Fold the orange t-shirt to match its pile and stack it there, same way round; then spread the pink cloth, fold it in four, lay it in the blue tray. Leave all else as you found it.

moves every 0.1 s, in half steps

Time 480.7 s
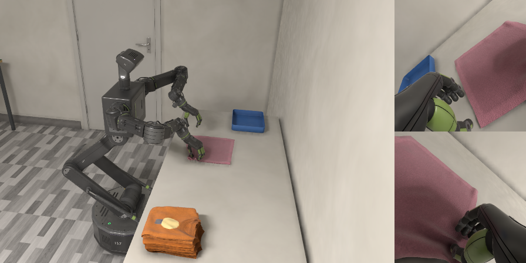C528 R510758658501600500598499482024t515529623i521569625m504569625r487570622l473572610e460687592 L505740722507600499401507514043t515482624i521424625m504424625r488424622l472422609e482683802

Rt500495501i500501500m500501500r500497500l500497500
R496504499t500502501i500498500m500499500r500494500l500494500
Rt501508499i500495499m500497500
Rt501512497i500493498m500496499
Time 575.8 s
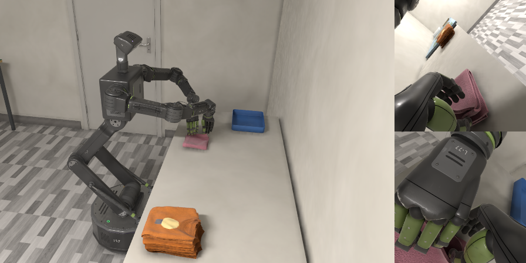C528 R523750714493598479510521597037t515521624i521573625m504573625r488574621l473576609e479684644 L503750716511597477513522597037t515479624i521427626m504427625r487427622l473425610e471690815

L498496500504500499500
hold
hold
R497498505502500500500 L496498503502500500500i500499500l500499500
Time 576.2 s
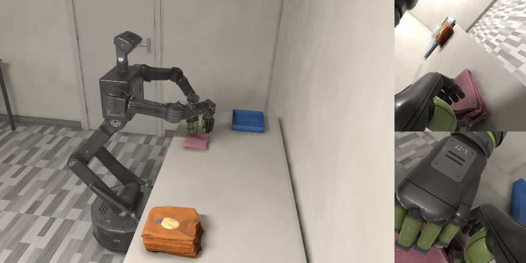C528 R523750714493598480510521597037t515521624i521573625m504573625r488574621l473576609e479684644 L503750716511597478513521597038t514480624i521427626m504427625r487426622l473425610e472690815

R497496508i500501500m500501500l500501500 L497498508m500499500
R500496512502500500500 L500496512502500500500
R500496514502500500500t500499500 L500496514504500499500t500501500r500499500
R498496514504500499500 L500496514
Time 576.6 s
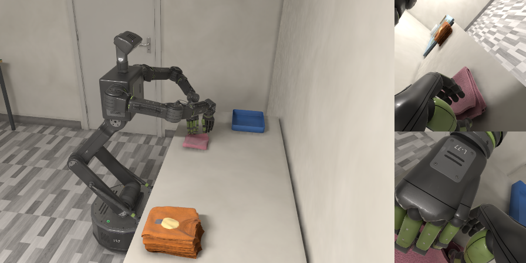C528 R523750718493598482510519598039t514520624i521574625m504574625r488574621l473576609e479685646 L503750719512597480513518597039t514480624i521426626m504426625r487426622l473424610e471689816

R498496516r500501500 L498498514502500500500i500499500m500499500l500499500
R500496516504500499500 L498498516504500499500
R500496516t501499500i500501500m500501500l500501500 L501496518t501501500
R500496516504500499500 L500496516504500499500
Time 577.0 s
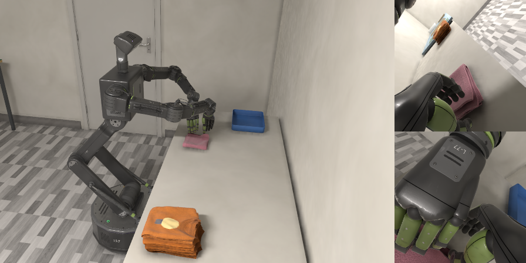C528 R524749722493598484510517598040t515519624i521574625m504575625r488575621l473577609e479685649 L503750723512598482513517598041t515481624i521425626m504425625r487425622l473423610e469688818

R498496516r500501500 L500496516r500499500l500499500
R498496514502500498500t500499500 L500496514504500499500
R500496514502500498500 L500496514
R500496512504500499500 L498496512502498500500
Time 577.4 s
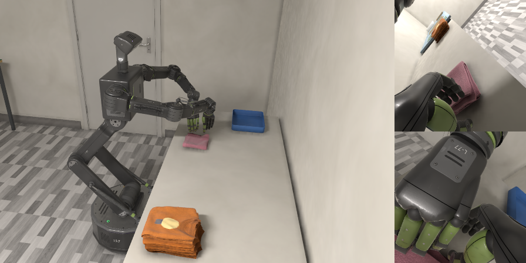C528 R524749725494599486510515598041t515519624i521575625m504575625r488576621l473577609e479686652 L503749726512598484513514598041t515481624i521425626m504425625r487424622l472422610e467687820

R499496510 L497496510
L499498504502500500500
hold
hold
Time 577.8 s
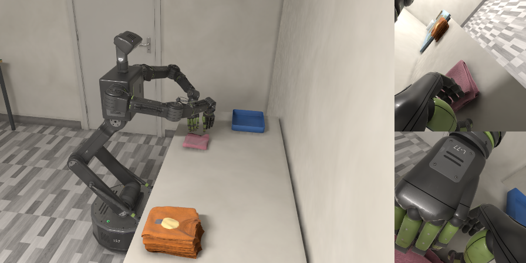C528 R524749727493599487510514599041t515519624i521575625m504575625r488576621l473577609e479686653 L503749728512598485513514598041t515481624i521425626m504425625r487424622l472422610e466687821

hold
R501478490504500497500t500499500i500501500m500501500l500501500 L495478505502496500500t500501500i500499500m500499500r500499500l500499500
R503456481506502497500r500501500l500502500e502478471 L491460511504492501500t500502500i500498500m500498500
R502446473506504497500i500501500m500501500e503470465 L490452512506492503500r500499500
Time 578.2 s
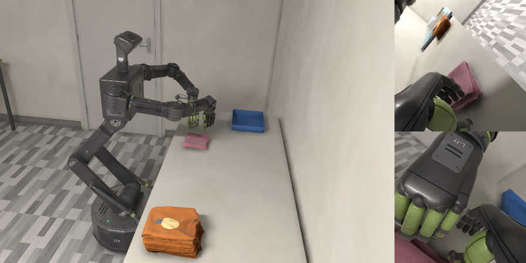C528 R525745725494599489511512599042t515518624i521575625m504576625r488576621l472578609e479684649 L503745729512598487510512599043t515482624i521424626m504424625r487424622l472422610e465684822

R502448469506504497500t500499500i500501500m500501500r500501500 L487454510506490503500r500499500l500499500
R501456465506508497500 L489466508505486503500t500501500
R496464460506510499500 L488478504505484505500t500501500i500499500m500499500r500499500l500499500
R493470452506514497500 L488486500503480506500
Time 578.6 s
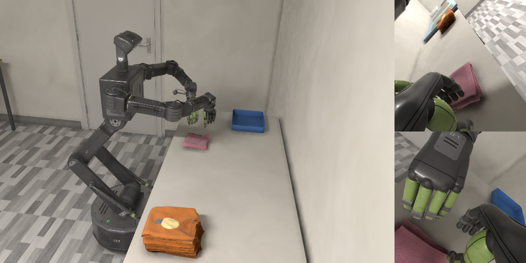C528 R525734717496600494518507598044t515517624i521576625m504577625r488577621l472579609e478679639 L500738732509599492498508600045t515483624i521423626m504423625r487423622l472421610e463680824

R490476443504520497500 L487488496501474504500t500501500r500499500l500499500
R487478435502522498500e480480428 L487490494499470504500
R484480430502522498500e476478427 L487492492499470504500t500501500i500499500m500499500r500499500l500499500
R481482424504522497500e467480420 L487494492501470504500e499492504
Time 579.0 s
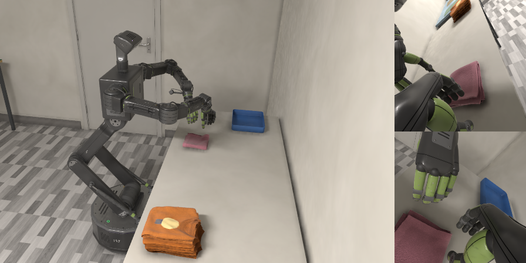C528 R523730702498600497534504594044t515517624i521576625m504577625r488577621l472579609e474675622 L498736731508600494476508597047t515484624i522422626m504422625r487422621l472420610e461679826

R476486416504524499500 L487496492501468506500t500501500r500499500l500499500e502498500
R476482413502524498500 L488494490499468504500e503502495
R474486413502524498500 L488496488499468504500t500501500i499499500m500499500r500499500l500499500
R472486415502524498500 L490496487499466506500
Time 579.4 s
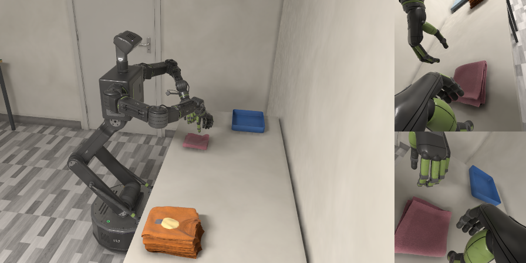C528 R518727683499600499551501586044t515517624i521576625m504577625r488577621l472579609e463672604 L496736729506600495452507588049t515485624i521422626m504421625r487421621l472419610e462679825

R472488415502524498500 L490498487499466506500t500501500i500499500r500499500l500499500
R474486419504528497500 L492498487501468504500
R473486423504530497500 L494498487500468502500t500501500i500499500m500499500r500499500
R471486425502532498500 L496496486498470498500
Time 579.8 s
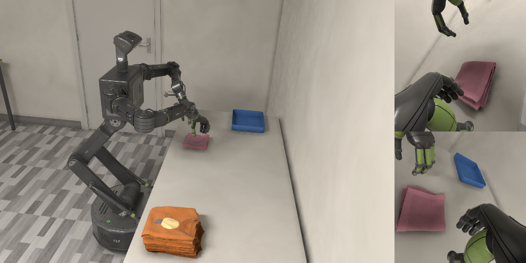C528 R512725666502600501568498573044t515517624i521576625m504577625r488577621l472579609e449671590 L495735726504600496432506573050t515486624i521421626m504420625r487420621l472418610e466682822

R472486427500534498500e435490455 L494498485498470498500t500501500i500499500r500499500l500499500
R470486429502534498500e434488461 L494498483500470498500
R468488432502534498500 L496498482500472498500t500501500i500499500m500499500
R469490434502534498500 L496498482498472498500
